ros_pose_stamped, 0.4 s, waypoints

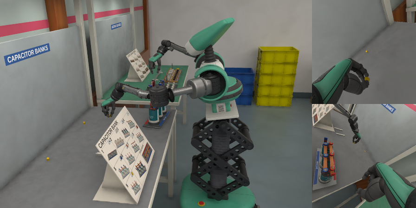R 448 -278 281, 1 1 -100, 76 64 2, 17, tips 15 25 124, 15 69 126, 6 44 74, -10 40 66, -21 39 59. L 674 132 102, 0 -2 -100, -99 10 -1, 3, tips 15 -37 124, 24 -58 125, 6 -51 125, -10 -43 56, -22 -42 51. Base. Camera 85 1673 784, 17 -92 -36, -98 -17 -3
right_pose: {position: {x: 0.4484, y: -0.2776, z: 0.2813}, orientation: {x: 0.421, y: 0.907, z: 0.009, w: 0.004}}
right_gripper: {position: 0.0166}
right_thumb: {thumb_x: 0.0150, thumb_y: 0.0247, thumb_z: 0.1244}
right_index: {index_x: 0.0153, index_y: 0.0689, index_z: 0.1257}
right_middle: {middle_x: 0.0064, middle_y: 0.0439, middle_z: 0.0738}
right_ring: {ring_x: -0.0100, ring_y: 0.0400, ring_z: 0.0659}
right_little: {little_x: -0.0211, little_y: 0.0394, little_z: 0.0592}
left_pose: {position: {x: 0.6737, y: 0.1316, z: 0.1021}, orientation: {x: 0.670, y: -0.742, z: 0.007, w: 0.004}}
left_gripper: {position: 0.0034}
left_thumb: {thumb_x: 0.0152, thumb_y: -0.0365, thumb_z: 0.1236}
left_index: {index_x: 0.0243, index_y: -0.0585, index_z: 0.1251}
left_middle: {middle_x: 0.0065, middle_y: -0.0514, middle_z: 0.1247}
left_ring: {ring_x: -0.0100, ring_y: -0.0429, ring_z: 0.0559}
left_little: {little_x: -0.0218, little_y: -0.0419, little_z: 0.0511}
base: {forward: 0.0000, left: 0.0000, turn_left: 0.000}

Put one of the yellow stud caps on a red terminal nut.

right_pose: {position: {x: 0.4482, y: -0.2773, z: 0.2817}, orientation: {x: 0.426, y: 0.905, z: 0.009, w: 0.004}}
right_gripper: {position: 0.0169}
right_thumb: {thumb_x: 0.0153, thumb_y: 0.0243, thumb_z: 0.1244}
right_index: {index_x: 0.0151, index_y: 0.0684, index_z: 0.1258}
right_middle: {middle_x: 0.0061, middle_y: 0.0441, middle_z: 0.0737}
right_ring: {ring_x: -0.0100, ring_y: 0.0399, ring_z: 0.0658}
right_little: {little_x: -0.0216, little_y: 0.0402, little_z: 0.0591}
left_pose: {position: {x: 0.5972, y: 0.0750, z: 0.1400}, orientation: {x: 0.673, y: -0.739, z: 0.004, w: 0.008}}
left_gripper: {position: 0.0000}
left_thumb: {thumb_x: 0.0162, thumb_y: -0.0454, thumb_z: 0.1210}
left_index: {index_x: 0.0227, index_y: -0.0508, index_z: 0.1225}
left_middle: {middle_x: 0.0064, middle_y: -0.0504, middle_z: 0.1237}
left_ring: {ring_x: -0.0101, ring_y: -0.0435, ring_z: 0.0556}
left_little: {little_x: -0.0211, little_y: -0.0411, little_z: 0.0518}
base: {forward: -0.0002, left: 0.0002, turn_left: 0.000}
